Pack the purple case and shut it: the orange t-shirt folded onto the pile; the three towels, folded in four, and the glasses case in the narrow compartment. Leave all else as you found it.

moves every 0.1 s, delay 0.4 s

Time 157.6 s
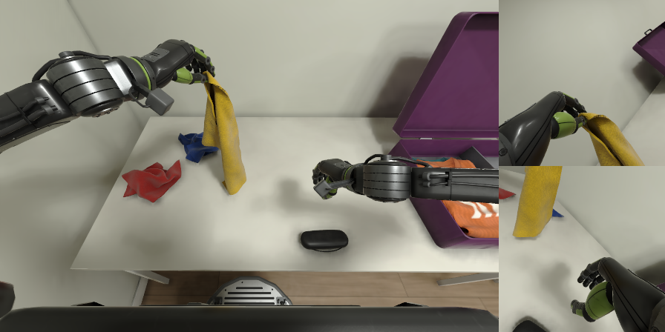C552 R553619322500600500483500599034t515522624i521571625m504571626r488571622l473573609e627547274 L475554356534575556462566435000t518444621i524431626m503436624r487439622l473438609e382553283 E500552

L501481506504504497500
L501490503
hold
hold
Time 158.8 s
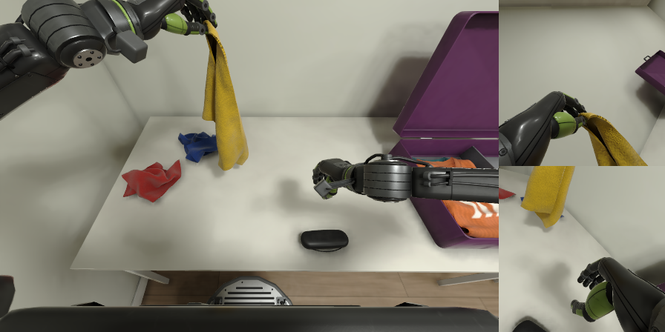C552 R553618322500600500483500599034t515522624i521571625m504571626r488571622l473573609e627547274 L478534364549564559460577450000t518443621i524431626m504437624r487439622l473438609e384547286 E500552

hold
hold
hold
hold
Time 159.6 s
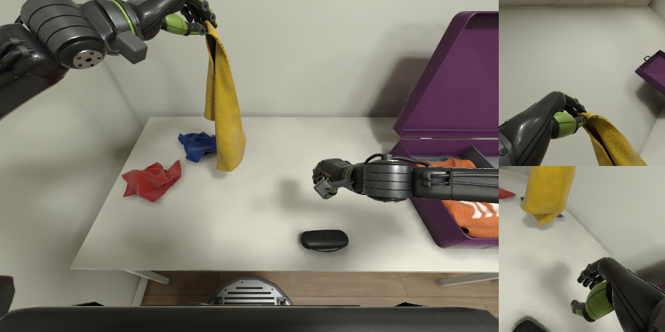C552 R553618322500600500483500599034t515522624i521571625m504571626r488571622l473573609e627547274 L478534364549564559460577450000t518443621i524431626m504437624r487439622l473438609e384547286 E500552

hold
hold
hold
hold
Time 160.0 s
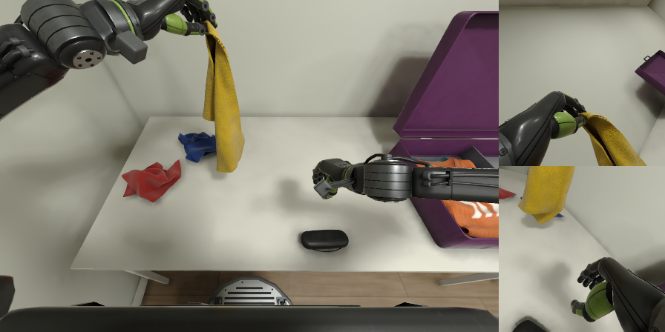C552 R553618322500600500483500599034t515522624i521571625m504571626r488571622l473573609e627547274 L478534364549564559460577450000t518443621i524431626m504437624r487439622l473438609e384547286 E500552

hold
hold
hold
hold
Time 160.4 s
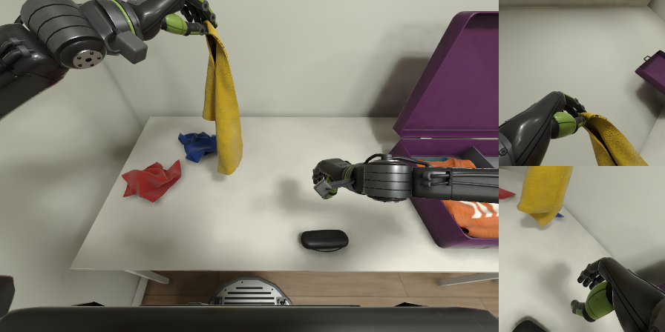C552 R553618322500600500483500599034t515522624i521571625m504571626r488571622l473573609e627547274 L478534364549564559460577450000t518443621i524431626m504437624r487439622l473438609e384547286 E500552

hold
hold
hold
hold
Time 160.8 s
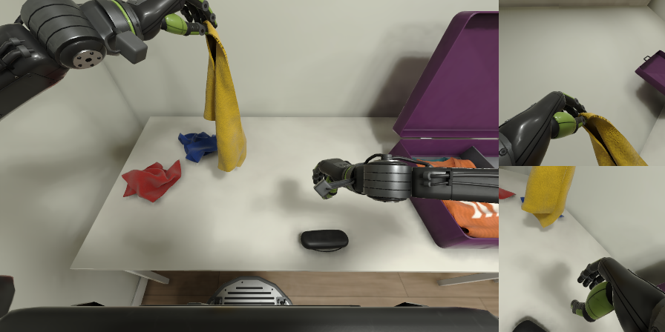C552 R553618322500600500483500599034t515522624i521571625m504571626r488571622l473573609e627547274 L478534364549564559460577450000t518443621i524431626m504437624r487439622l473438609e384547286 E500552

hold
hold
hold
hold
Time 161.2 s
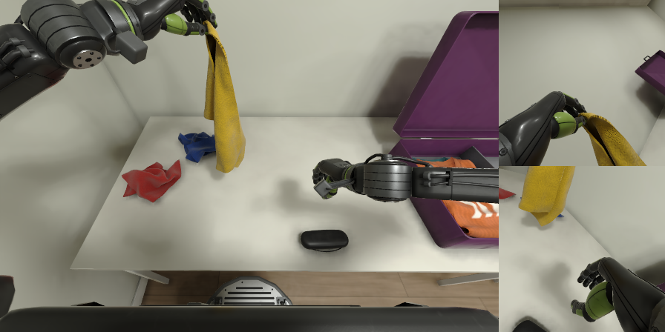C552 R553618322500600500483500599034t515522624i521571625m504571626r488571622l473573609e627547274 L478534364549564559460577450000t518443621i524431626m504437624r487439622l473438609e384547286 E500552

hold
hold
hold
hold
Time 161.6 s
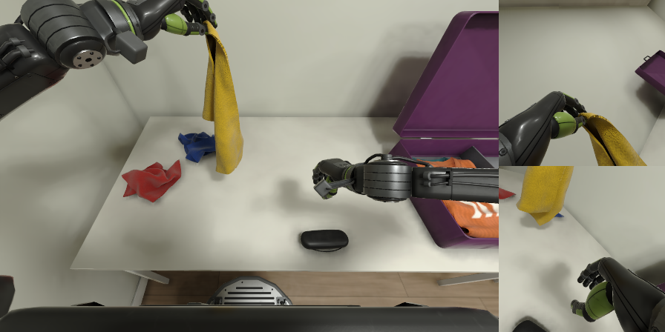C552 R553618322500600500483500599034t515522624i521571625m504571626r488571622l473573609e627547274 L478534364549564559460577450000t518443621i524431626m504437624r487439622l473438609e384547286 E500552

hold
hold
hold
hold
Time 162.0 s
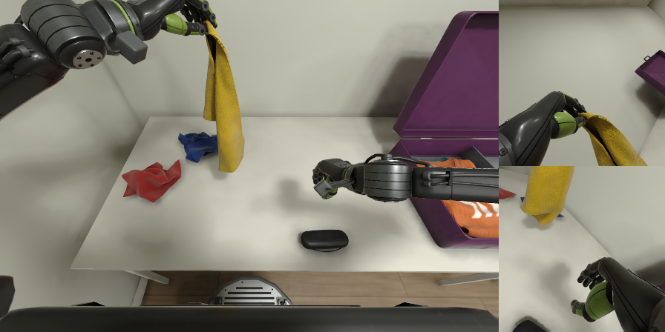C552 R553618322500600500483500599034t515522624i521571625m504571626r488571622l473573609e627547274 L478534364549564559460577450000t518443621i524431626m504437624r487439622l473438609e384547286 E500552

hold
hold
hold
hold
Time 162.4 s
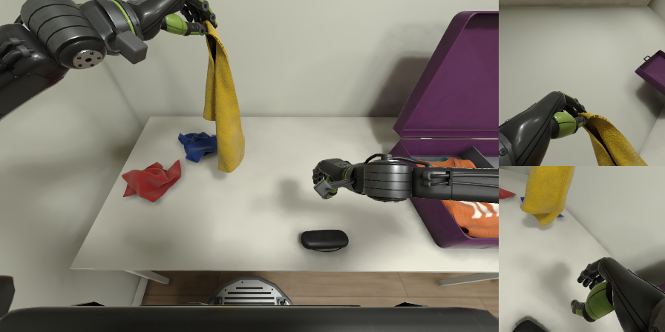C552 R553618322500600500483500599034t515522624i521571625m504571626r488571622l473573609e627547274 L478534364549564559460577450000t518443621i524431626m504437624r487439622l473438609e384547286 E500552

hold
hold
hold
hold
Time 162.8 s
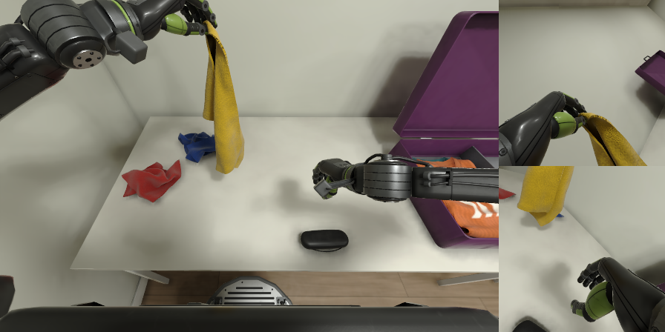C552 R553618322500600500483500599034t515522624i521571625m504571626r488571622l473573609e627547274 L478534364549564559460577450000t518443621i524431626m504437624r487439622l473438609e384547286 E500552

hold
hold
hold
hold
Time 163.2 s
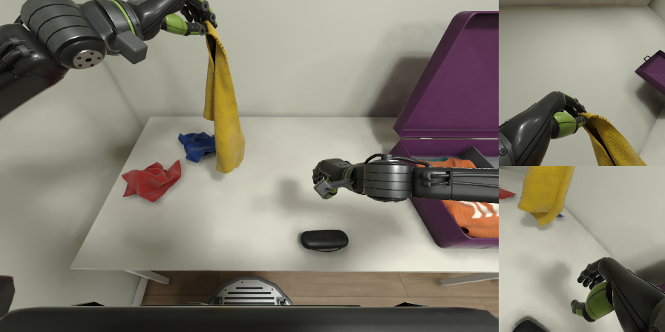C552 R553618322500600500483500599034t515522624i521571625m504571626r488571622l473573609e627547274 L478534364549564559460577450000t518443621i524431626m504437624r487439622l473438609e384547286 E500552

hold
hold
hold
hold
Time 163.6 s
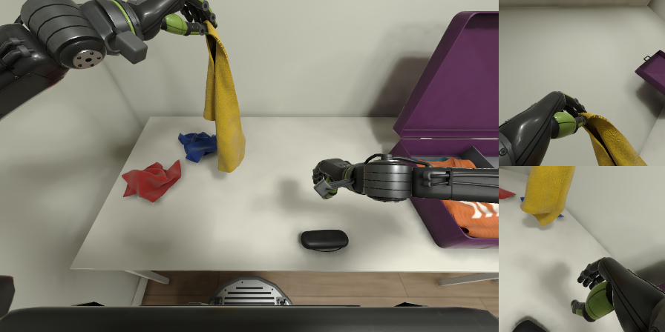C552 R553618322500600500483500599034t515522624i521571625m504571626r488571622l473573609e627547274 L478534364549564559460577450000t518443621i524431626m504437624r487439622l473438609e384547286 E500552

hold
hold
hold
hold
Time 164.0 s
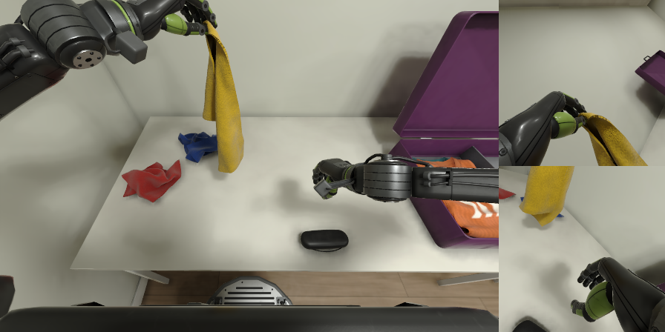C552 R553618322500600500483500599034t515522624i521571625m504571626r488571622l473573609e627547274 L478534364549564559460577450000t518443621i524431626m504437624r487439622l473438609e384547286 E500552

hold
hold
hold
hold
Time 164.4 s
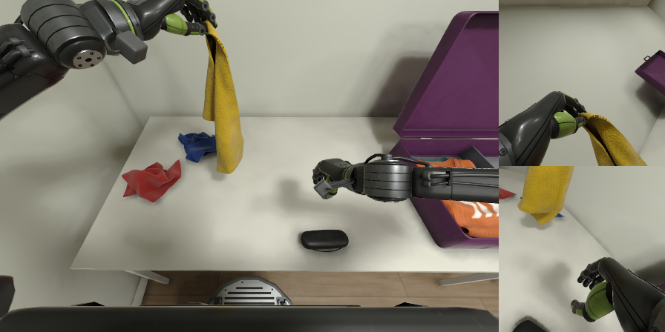C552 R553618322500600500483500599034t515522624i521571625m504571626r488571622l473573609e627547274 L478534364549564559460577450000t518443621i524431626m504437624r487439622l473438609e384547286 E500552

hold
hold
hold
hold
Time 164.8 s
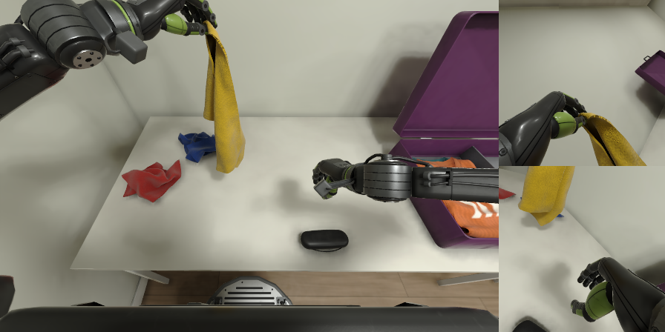C552 R553618322500600500483500599034t515522624i521571625m504571626r488571622l473573609e627547274 L478534364549564559460577450000t518443621i524431626m504437624r487439622l473438609e384547286 E500552

hold
hold
hold
hold
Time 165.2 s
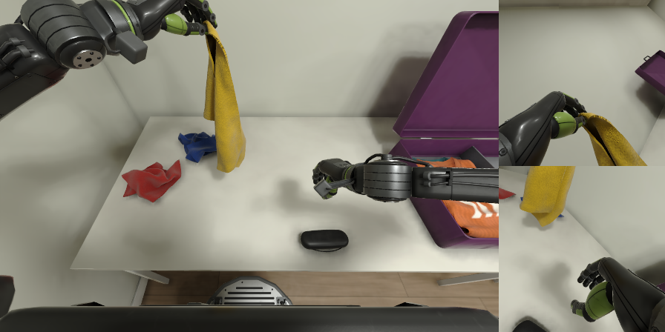C552 R553618322500600500483500599034t515522624i521571625m504571626r488571622l473573609e627547274 L478534364549564559460577450000t518443621i524431626m504437624r487439622l473438609e384547286 E500552

hold
hold
hold
hold
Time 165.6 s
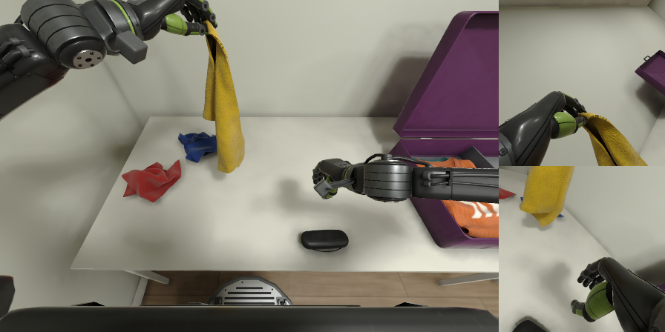C552 R553618322500600500483500599034t515522624i521571625m504571626r488571622l473573609e627547274 L478534364549564559460577450000t518443621i524431626m504437624r487439622l473438609e384547286 E500552

hold
hold
hold
hold
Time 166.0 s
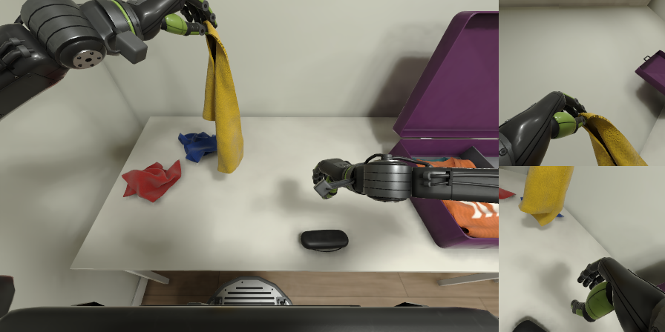C552 R553618322500600500483500599034t515522624i521571625m504571626r488571622l473573609e627547274 L478534364549564559460577450000t518443621i524431626m504437624r487439622l473438609e384547286 E500552

hold
hold
hold
hold
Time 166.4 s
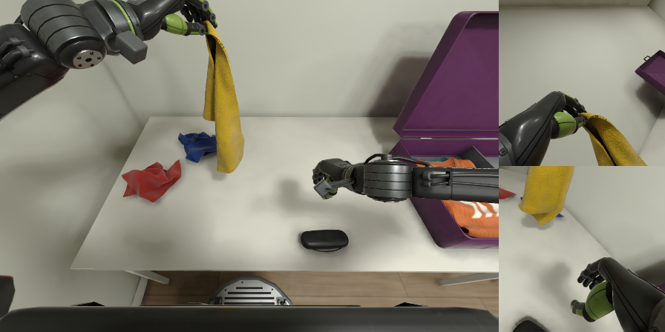C552 R553618322500600500483500599034t515522624i521571625m504571626r488571622l473573609e627547274 L478534364549564559460577450000t518443621i524431626m504437624r487439622l473438609e384547286 E500552

hold
hold
hold
hold
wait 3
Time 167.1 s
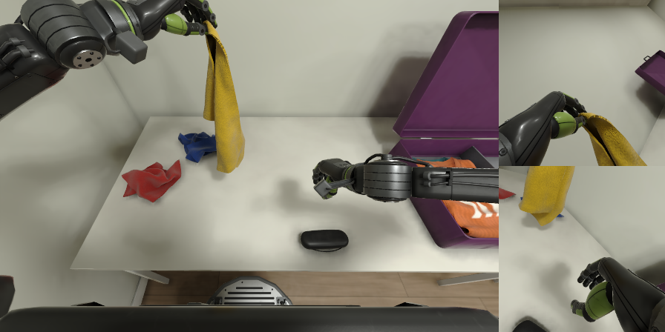C552 R553618322500600500483500599034t515522624i521571625m504571626r488571622l473573609e627547274 L478534364549564559460577450000t518443621i524431626m504437624r487439622l473438609e384547286 E500552

hold
R500498502499499502500t500492500i500508500m500509500r500508500l500508500 L499498498500502500500
R499497507499497503500 L499497497500503501500
R498496511499496505500t500494500l500507500 L498496496500505501500
R497496513498495507500 L498496495500506500500
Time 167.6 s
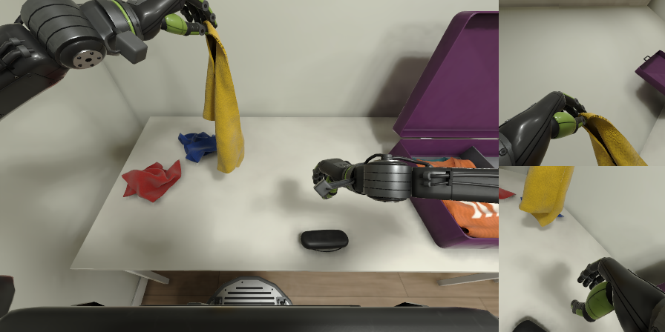C552 R553618322500600500483500599034t515522624i521571625m504571626r488571622l473573609e627547274 L478534364549564559460577450000t518443621i524431626m504437624r487439622l473438609e384547286 E500552

R496496515497494508500 L497495495500507500500e496492494
R495496517497494509500 L497495494500507500500e496489493
R494496518497494509500 L497494494500507500500
R493496517497494509500 L497496495500508500500
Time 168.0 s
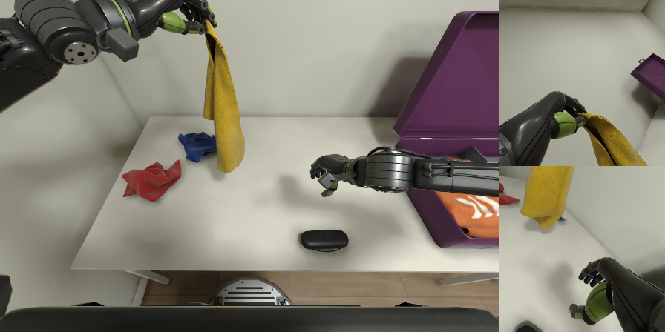C552 R552618326494600498479501598049t515515624i521579626m504580626r488579622l473582609e628546272 L478533363552565556456576453000t518443621i524431626m504437624r487439622l473438609e383546285 E500552

R491496516497493509500 L498494494500508499500
R490497516497493509500 L498494494500508499500
R489497516497494509500 L498495494500508500500
R489498515497494509500 L498495494500508500500e502507504
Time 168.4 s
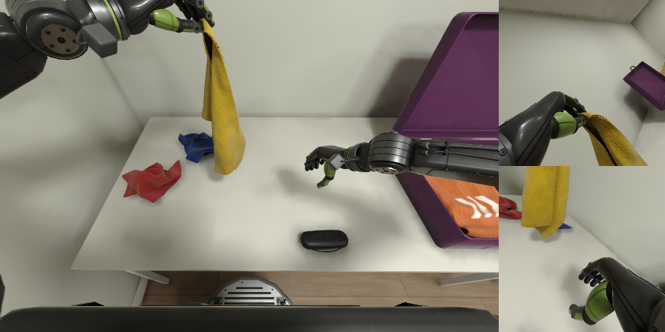C552 R549617333482598492470502595050t515514624i521579626m504580626r488579622l473582609e627545273 L477532361557565551452576457000t518443621i524431626m504437624r487439622l473438609e382543282 E500552

R489498515497494509500 L498495494500507500500
R489498515497494509500 L498495494500507500500
R488499515497494509500 L499496494500508500500
R486499515496494509500 L499494494500509500500
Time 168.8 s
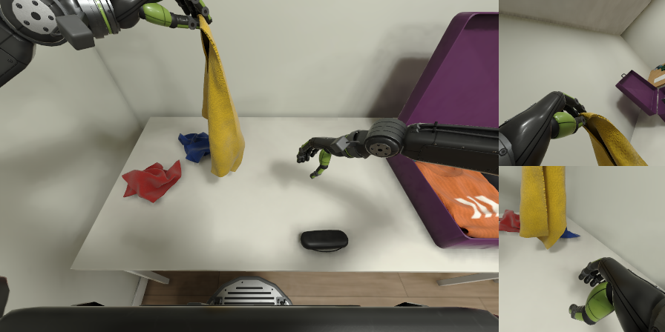C552 R545616340471595486462502592050t515514624i521579626m504580626r488579622l473582609e624544278 L476530359562564545448577462000t518443621i524431626m504437624r487439622l473438609e382546283 E500552

R485499514495494509500 L499495494500509500500i496527491
R484500514495494508500 L498495494500509500500
R482500514495494508500 L499495494500509500500
R480500514494494508500 L499495494500509500500
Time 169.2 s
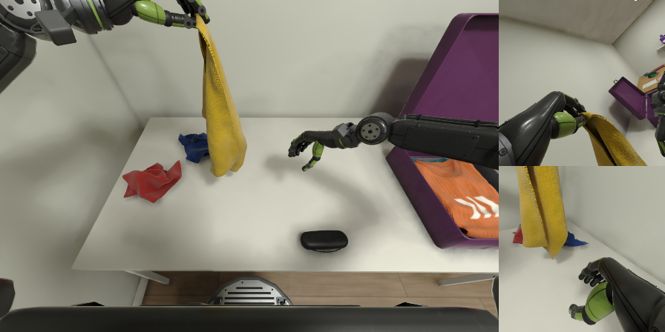C552 R540616348460589478453501588050t515514624i521579626m504580626r488579622l473582609e621548284 L476529357567564537444577469000t518443621i524431626m504437624r487439622l473438609e383549284 E500552

R479501514494494508500 L499495494500510500500t504472482
R477501514495494508500 L499495494500510499500
R475501513495494508500 L499495495500509500500
R474502513494494508500 L499496495500509500500
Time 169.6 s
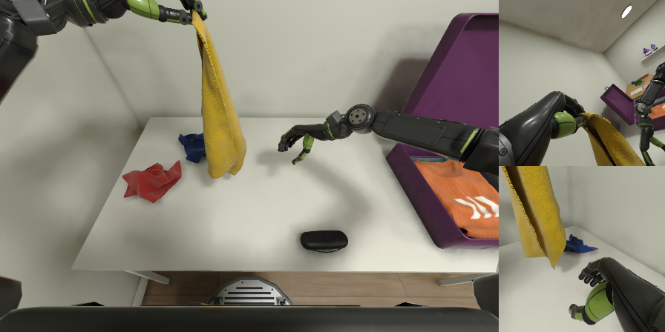C552 R532616354452581467445502584050t515514624i521579626m504580626r488579622l473582609e615556291 L475527354571564528440576477000t516443621i521431626m503438623r487439622l473438609e385552287 E500552

R473502513494494508500 L499495494500509500500
R473503512495494507500e460523518 L499496494500509500500
R474503511495495507500e458523515 L499495494500509500500
R477503510495496506500 L500495494500508500500
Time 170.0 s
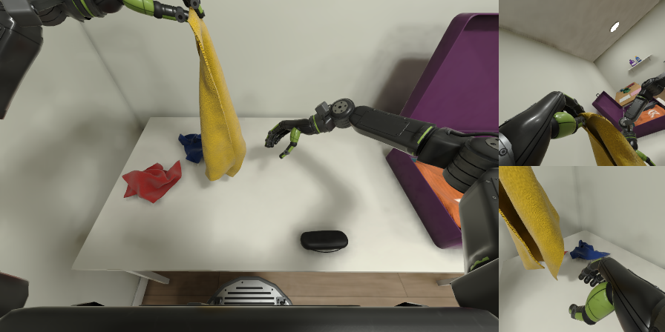C552 R522617360446572455437502578050t515514624i521579626m504580626r488579622l473582609e604564300 L475525352575564517437577485000t517443621i521431626m503438623r487439622l473438609e388554291 E500552

R481501508497497505500 L501495495500506500500
R487501504498498503500 L501498497500504500500
R493500500499499502500 L501499498500502500500
L501499498
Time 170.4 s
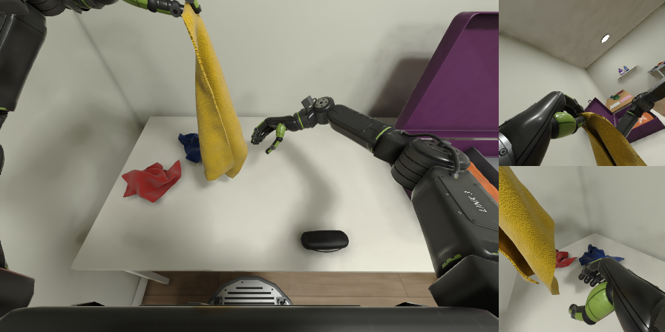C552 R510618365443561445431501572050t515514624i521579625m504580626r488579622l473582609e588573307 L475523350576564507436577494000t517443621i521430626m503438623r487439622l473438609e392554294 E500552

R501499498500500500500
hold
hold
hold
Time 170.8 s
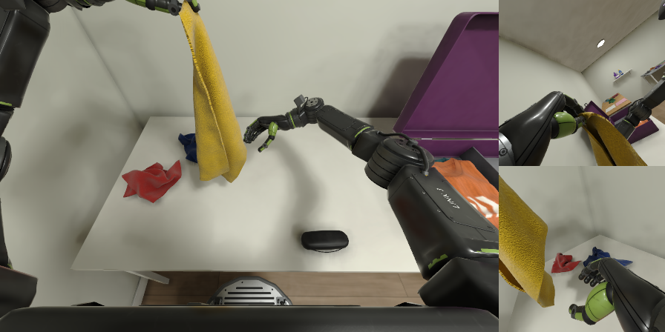C552 R505618367442557442429500570050t515514624i521579626m504580626r488579622l473582609e577575310 L475523349577564503436577497000t517443621i521430626m503438623r487439622l473438609e394554296 E500552

hold
L502498498
hold
hold
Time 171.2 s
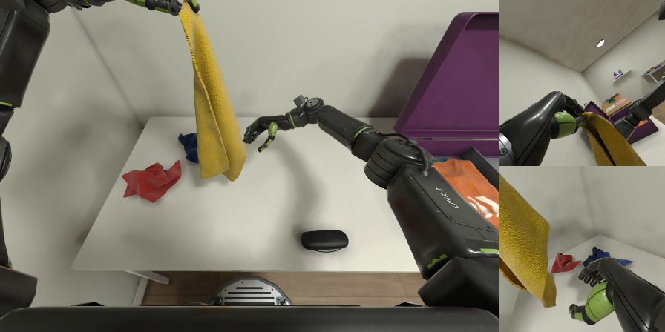C552 R505618367442557442429500570050t515514624i521579626m504580626r488579622l473582609e576575310 L474523349577564503436577497000t517443621i521430626m503438623r487439622l473438609e394554296 E500552

hold
hold
hold
hold
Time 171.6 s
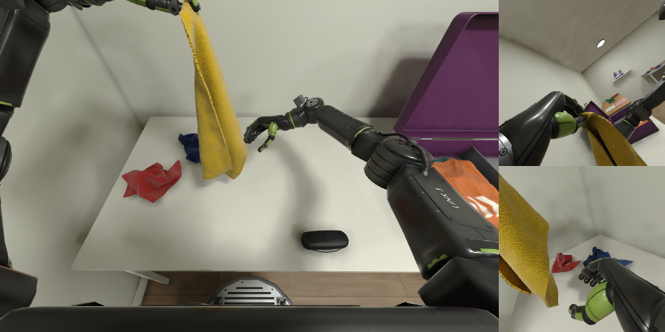C552 R505618367442557442429500570050t515514624i521579626m504580626r488579622l473582609e576575310 L475523349577564503436577497000t517443621i521430626m503438623r487439622l473438609e394554296 E500552

hold
hold
hold
hold
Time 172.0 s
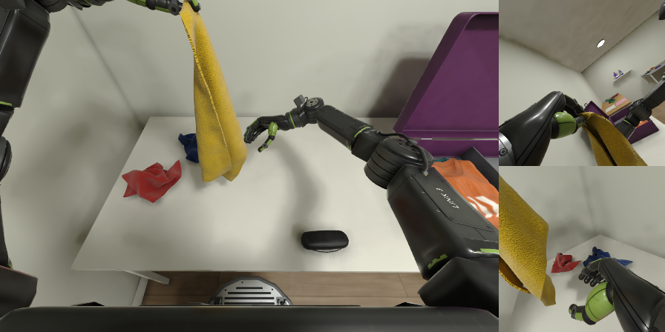C552 R505618367442557442429500570050t515514624i521579626m504580626r488579622l473582609e576575310 L475523349577564503436577497000t517443621i521430626m503438623r487439622l473438609e394554296 E500552

hold
hold
hold
hold
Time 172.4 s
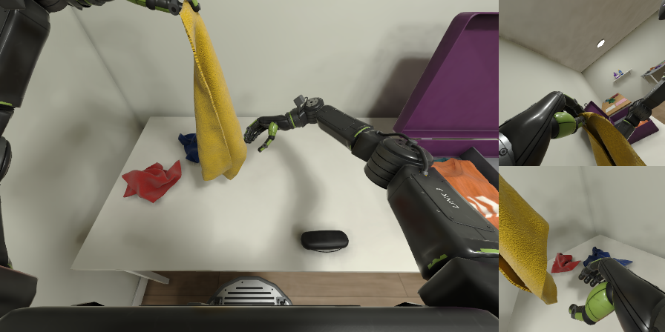C552 R505618367442557442429500570050t515514624i521579625m504580626r488579622l473582609e576575310 L475523349577564503436577497000t517443621i521430626m503438623r487439622l473438609e394554296 E500552

hold
hold
hold
hold
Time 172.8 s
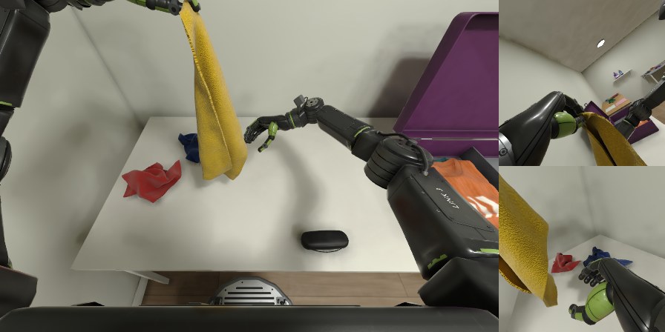C552 R505618367442557442429500570050t515514624i521579626m504580626r488579622l473582609e576575310 L475523349577564503436577497000t517443621i521430626m503438623r487439622l473438609e394554296 E500552

hold
hold
hold
hold
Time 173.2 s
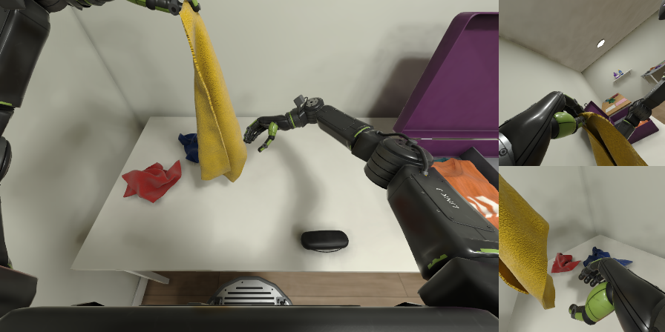C552 R505618367442557442429500570050t515514624i521579626m504580626r488579622l473582609e576575310 L475523349577564503436577497000t517443621i521430626m503438623r487439622l473438609e394554296 E500552

hold
hold
hold
hold
